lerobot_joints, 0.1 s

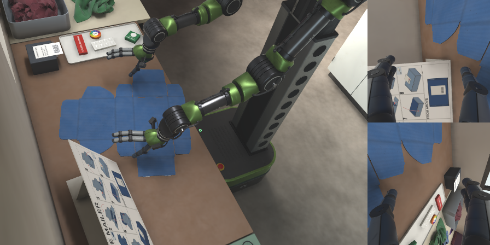R joints -7 7 81 -5 -77 26, 627 -208 100, 75 -24 -62, 59 -19 79, 126, tips 0 -75 146, 12 74 147, -12 74 147. L joints 2 22 56 9 -58 -23, 742 190 106, 84 -27 -47, -45 14 -88, 126, tips 0 75 145, 12 -74 147, -12 -74 147. Torso joints 772. Base. Camera 967 818 1223, -34 -48 -81, -90 41 14
{"right_j1.pos": -7.2, "right_j2.pos": 6.6, "right_j3.pos": 81.2, "right_j4.pos": -5.1, "right_j5.pos": -76.7, "right_j6.pos": 25.8, "right_grip.pos": 100, "right_thumb_x.pos": 0.0, "right_thumb_y.pos": -74.9, "right_thumb_z.pos": 145.6, "right_index_x.pos": 11.5, "right_index_y.pos": 73.7, "right_index_z.pos": 146.7, "right_middle_x.pos": -11.5, "right_middle_y.pos": 73.7, "right_middle_z.pos": 146.7, "left_j1.pos": 2.1, "left_j2.pos": 22.1, "left_j3.pos": 56.3, "left_j4.pos": 8.7, "left_j5.pos": -57.8, "left_j6.pos": -23.3, "left_grip.pos": 100, "left_thumb_x.pos": 0.0, "left_thumb_y.pos": 75.2, "left_thumb_z.pos": 145.4, "left_index_x.pos": 11.5, "left_index_y.pos": -74.1, "left_index_z.pos": 146.5, "left_middle_x.pos": -11.5, "left_middle_y.pos": -74.1, "left_middle_z.pos": 146.5, "t1.pos": 771.5, "forward.pos": 0.0, "left.pos": 0.0, "turn_left.pos": 0.0}

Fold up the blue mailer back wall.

{"right_j1.pos": -7.3, "right_j2.pos": 6.7, "right_j3.pos": 80.4, "right_j4.pos": -5.1, "right_j5.pos": -76.0, "right_j6.pos": 25.9, "right_grip.pos": 100, "right_thumb_x.pos": 0.0, "right_thumb_y.pos": -74.8, "right_thumb_z.pos": 145.6, "right_index_x.pos": 11.5, "right_index_y.pos": 73.6, "right_index_z.pos": 146.8, "right_middle_x.pos": -11.5, "right_middle_y.pos": 73.6, "right_middle_z.pos": 146.8, "left_j1.pos": 2.2, "left_j2.pos": 22.4, "left_j3.pos": 55.3, "left_j4.pos": 8.8, "left_j5.pos": -57.1, "left_j6.pos": -23.5, "left_grip.pos": 100, "left_thumb_x.pos": 0.0, "left_thumb_y.pos": 75.2, "left_thumb_z.pos": 145.4, "left_index_x.pos": 11.5, "left_index_y.pos": -74.1, "left_index_z.pos": 146.5, "left_middle_x.pos": -11.5, "left_middle_y.pos": -74.1, "left_middle_z.pos": 146.5, "t1.pos": 771.5, "forward.pos": -0.1, "left.pos": 0.1, "turn_left.pos": 0.0}
